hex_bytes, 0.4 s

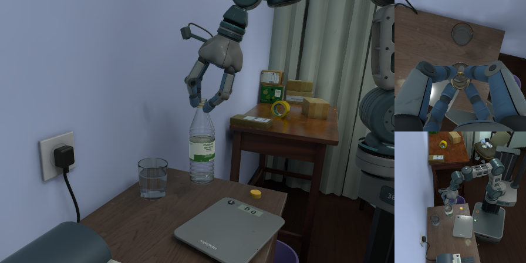R 19 136 732, -32 95 6, 78 23 58, 24, tips 0 -21 157, 22 0 157, 0 22 157, -22 0 157. Camera 404, 1 28 96, 100 -4 0

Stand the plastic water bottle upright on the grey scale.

41E63978687174F581F0A800800800800800800800800800800800800
